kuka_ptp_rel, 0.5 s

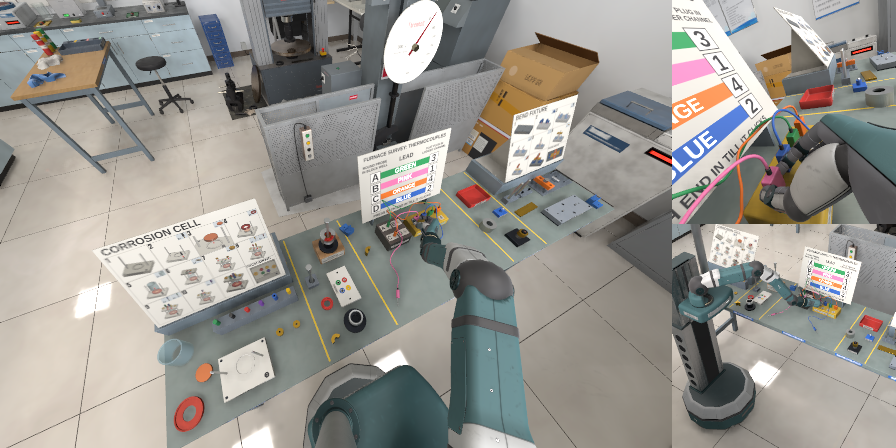R joints -49 76 71 -33 69, 535 610 61, -1 85 -52, 100 2 1, 9, tips 18 29 124, 16 61 125, 7 45 63. Torso joints 707. Base. Head 65 55. Camera -31 236 849, 24 52 -82, 91 -42 0

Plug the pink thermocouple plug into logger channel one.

PTP_REL {A1 -0.03, A2 -1.88, A3 2.17, A4 -0.40, A5 0.02}
GRIP(0.0)
SET_thumb({thumb_x -0.7, thumb_y -21.3, thumb_z 9.6})
SET_index({index_x -3.8, index_y 19.4, index_z 10.2})
